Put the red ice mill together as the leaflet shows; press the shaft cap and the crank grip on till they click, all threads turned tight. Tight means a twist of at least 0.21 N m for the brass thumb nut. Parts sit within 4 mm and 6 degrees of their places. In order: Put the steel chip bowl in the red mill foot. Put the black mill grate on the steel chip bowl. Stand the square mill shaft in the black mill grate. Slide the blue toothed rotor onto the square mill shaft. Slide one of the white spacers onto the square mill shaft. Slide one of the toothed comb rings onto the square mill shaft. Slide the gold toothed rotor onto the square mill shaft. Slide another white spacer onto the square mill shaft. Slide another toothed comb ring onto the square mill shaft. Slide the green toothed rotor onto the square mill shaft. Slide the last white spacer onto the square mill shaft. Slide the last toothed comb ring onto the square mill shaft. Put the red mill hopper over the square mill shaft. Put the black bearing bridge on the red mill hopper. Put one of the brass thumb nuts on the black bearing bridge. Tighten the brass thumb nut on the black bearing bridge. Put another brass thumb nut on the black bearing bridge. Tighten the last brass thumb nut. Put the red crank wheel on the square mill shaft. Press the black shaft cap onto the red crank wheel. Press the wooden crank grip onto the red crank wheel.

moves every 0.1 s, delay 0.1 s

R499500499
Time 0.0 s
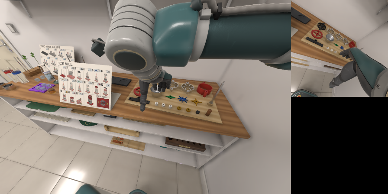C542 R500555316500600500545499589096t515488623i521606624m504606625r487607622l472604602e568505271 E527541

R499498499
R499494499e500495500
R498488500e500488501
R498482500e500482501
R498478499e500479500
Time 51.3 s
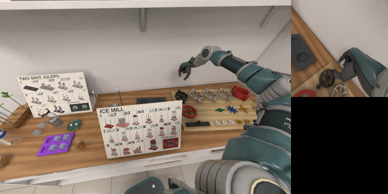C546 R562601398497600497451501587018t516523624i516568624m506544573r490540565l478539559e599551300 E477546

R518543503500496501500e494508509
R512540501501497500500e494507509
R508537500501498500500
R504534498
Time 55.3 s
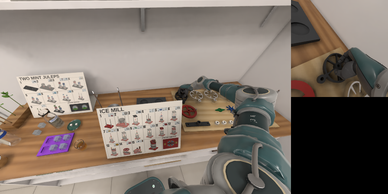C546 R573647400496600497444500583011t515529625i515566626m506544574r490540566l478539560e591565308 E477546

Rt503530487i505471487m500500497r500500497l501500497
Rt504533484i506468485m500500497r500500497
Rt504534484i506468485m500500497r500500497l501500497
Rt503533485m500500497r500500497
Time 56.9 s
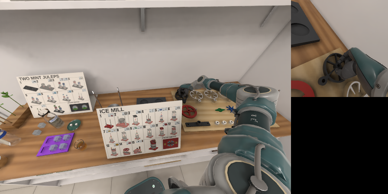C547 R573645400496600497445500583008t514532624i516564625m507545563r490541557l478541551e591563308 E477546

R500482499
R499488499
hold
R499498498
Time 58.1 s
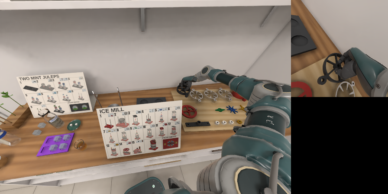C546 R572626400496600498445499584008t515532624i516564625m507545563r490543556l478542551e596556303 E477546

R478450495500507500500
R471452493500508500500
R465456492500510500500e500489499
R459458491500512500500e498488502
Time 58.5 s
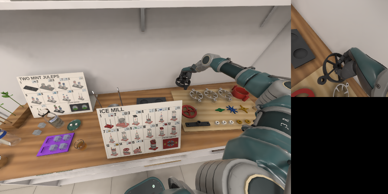C546 R564606398496600498453499588008t515532624i516564625m507545562r490543556l478542551e599552300 E477546

R455461490500514500500e495487505
R453463490500514500500e492489509
R452466489500515500500e488488513
R450469487500516500500
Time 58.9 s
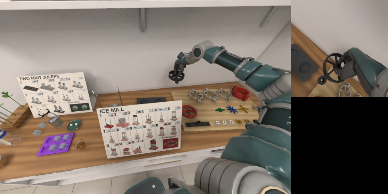C546 R546590395495600500470499595008t515532624i516564625m507545562r490543556l478542551e598547301 E477546

R449471486500516500500
R448474485500516500500
R447476484500517501500
R446479483500517501500e467476523
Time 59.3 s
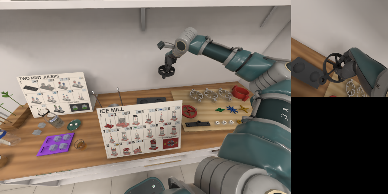C546 R526578390496600501492499600008t515532624i516564625m507545562r490543556l478542551e590540308 E477546

R446481481500517500500
R446483480500518500500
R445485478500518500500
R445487478500517500500e449478519
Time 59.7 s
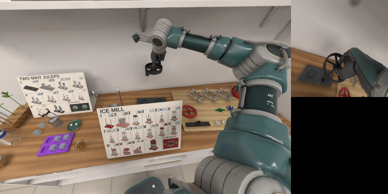C546 R505570383495600502517498599008t515532624i516564625m507545562r490543556l478542551e575531318 E477546

R445490477499517500500e446479516
R446492476500518500500e443482513
R446496474500518500500e441487511
R446499474500517500500e440491508
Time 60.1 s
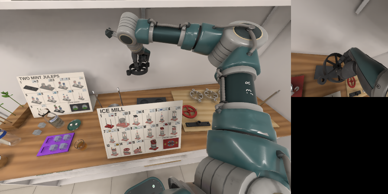C546 R483566375496600504541498591008t515532624i516564625m507545562r490543556l478542551e553522324 E477546

R447504473500516500500e438489502
R447508473500516500500e436483493
R448511472500516500500e434480485
R449512473500516500500e435487483
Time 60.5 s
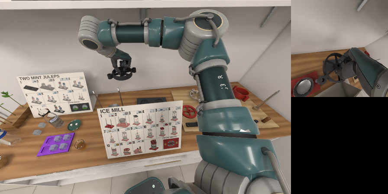C546 R461568364497600505561498579008t515532624i516564625m507545562r490543556l478542551e528517325 E477546

R453516475500515500500e440502486
R459519478500514500500e448513490
R474522485500509500500
R488520492
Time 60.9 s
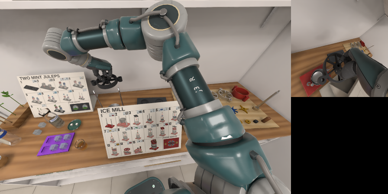C546 R443574355498600505577498564008t515532624i516564625m507545562r490543556l478542551e504516319 E477546

R498513498
R500504499500500501500
hold
hold
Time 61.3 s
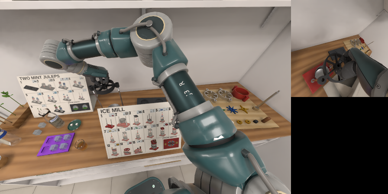C546 R439580353498600506579498561008t516532624i516564625m507545562r490543556l478542551e500519319 E477546

Rt506533485
hold
hold
hold
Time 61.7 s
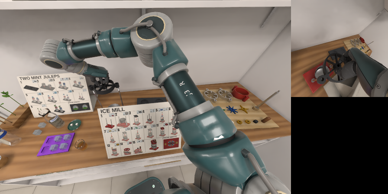C546 R439580353498600505579499561008t517532624i516564625m507545562r490543556l478542551e500519319 E477546

hold
R501500499
hold
hold
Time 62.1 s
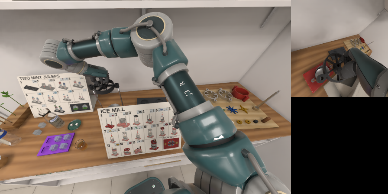C546 R439580353498600505579499561008t517532624i516564625m507545562r490543556l478542551e500519319 E477546

hold
R500500498500498500500
R500502498500496499500
R500502499500496499500
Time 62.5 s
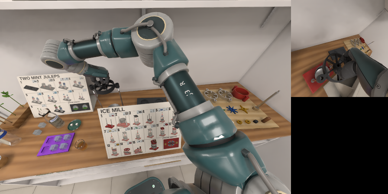C546 R440580353498600505578499562008t517532624i516564625m507545562r490543556l478542551e500519319 E477546

R501502499500496500500
hold
hold
R499499499
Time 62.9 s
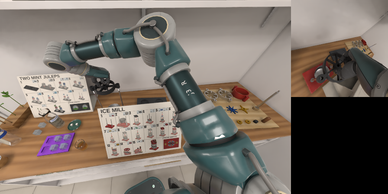C546 R440581353498600505575498566008t518532624i516564625m507545562r490543556l478542551e502519320 E477546

Rt503533485
hold
hold
R500501498
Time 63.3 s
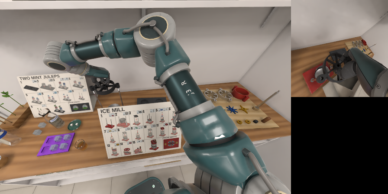C546 R440581354498600505575498566008t517532624i516564625m507545562r490543556l478542551e502520320 E477546

R500503498
R500505499
R500505499
R500506499
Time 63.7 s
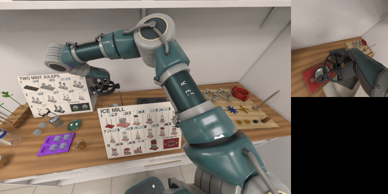C546 R440583354498600505575498566008t517532624i516564625m507545562r490543556l478542551e502520320 E477546

R500506498
R500504498
hold
hold
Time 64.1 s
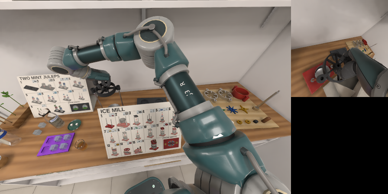C546 R440585353498600505575498566008t517532624i516564625m507545562r490543556l478542551e502521320 E477546

hold
hold
R499510499499500499500t502533485
R499521500499500498500
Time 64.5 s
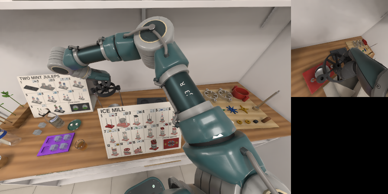C546 R440585353498600505575498566008t517532624i516564625m507545562r490543556l478542551e502521321 E477546

R499533500e492517503
R499537499e494519504
R500540498e494522505
R500540499e494522504
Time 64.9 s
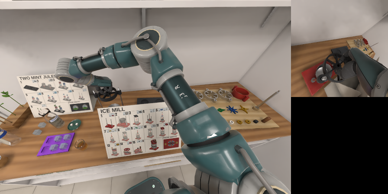C546 R440597354500600504575498566008t517532624i516564625m507545562r490543556l478542551e499527322 E477546

R500540499e493522503
R500539499e493523503
R500538499e494525503
R500536499e496527503
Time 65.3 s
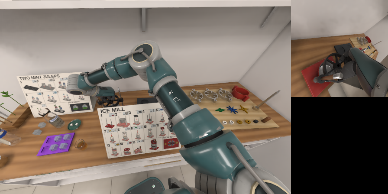C546 R440614354500600504575498566008t517532624i516564625m507545562r490543556l478542551e497536323 E477546

R500526499e499524503
R500516499e501517502
R501506499e501511502
Re501505501
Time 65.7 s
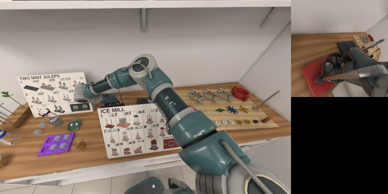C546 R440625354500600504575498566008t517532624i516564625m507545562r490543556l478542551e496545324 E477546

hold
R500499499
Rt501525490i504475490
Rt500509498i501491498
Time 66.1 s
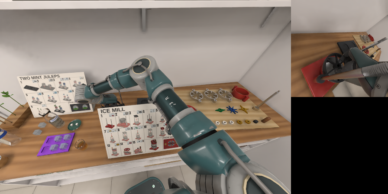C546 R440626354500600504575498566008t517532624i516564625m507545562r490543556l478542551e496546325 E477546

Rt500499500i500501500
Rt500499500
Rt500499500i500502500
Rt500499500i500502500
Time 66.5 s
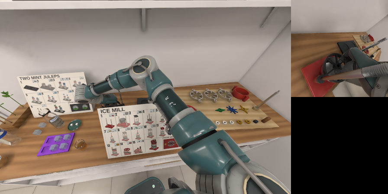C546 R440626354500600504575498566011t516529624i516566625m507545562r490543556l478542551e496546325 E477546

Rt500494500i500506500m500500502r500499501l500499501
Rt499491499m500499506r500499502l501497503
R500500499t499493500i500503500m500498507r500498506l500499503
Rt499498500i499500500m500499507r500499504l501499505
